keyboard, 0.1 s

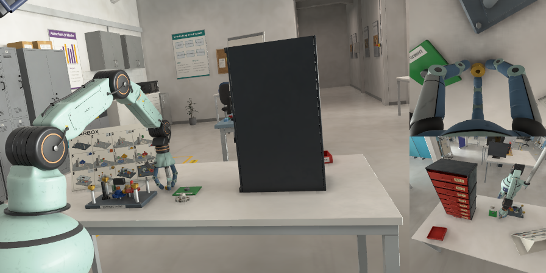R -214 454 1586, 1 100 -1, -31 1 95, 34, tips 0 -25 146, 22 12 147, -21 13 147. Base. Camera 472, -2 16 99, 99 12 0

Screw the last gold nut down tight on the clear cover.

> x8 thumb 0 2 0 index -3 -1 0 middle 2 -2 0
